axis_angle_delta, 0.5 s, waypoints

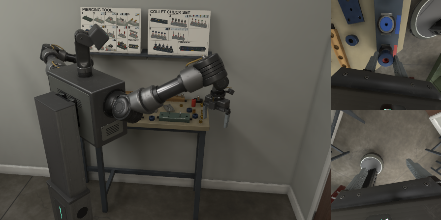R 453 -443 317, 0 0 -100, 0 -100 0, 110. L 401 525 106, 0 0 -100, -90 -44 0, 40. Base. Camera -645 -1126 1032, 65 60 -46, 68 -73 1

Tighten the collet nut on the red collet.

right position: 0.0 0.0 0.0
left position: -0.1 0.1 0.0; rotation: 0.00 0.01 -1.00 18.4; gripper: 0.0
base: 0.0 0.0 0.0
